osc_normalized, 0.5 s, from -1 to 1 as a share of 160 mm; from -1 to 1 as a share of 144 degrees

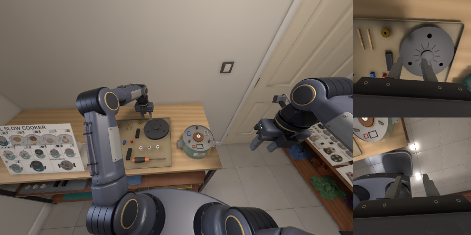R 282 -263 1223, 0 0 -100, 0 -100 0, 48. L 589 277 982, 0 0 -100, 12 -99 0, 41. Base. Camera 51 8 1593, 67 7 -74, 11 -99 0

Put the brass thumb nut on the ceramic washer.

[0.001, 0.005, 0.001, 0.000, 0.000, 0.000, 0.13, 0.169, 0.509, -0.331, 0.000, -0.001, 0.015, 0.26, 0.000, 0.000, 0.000]
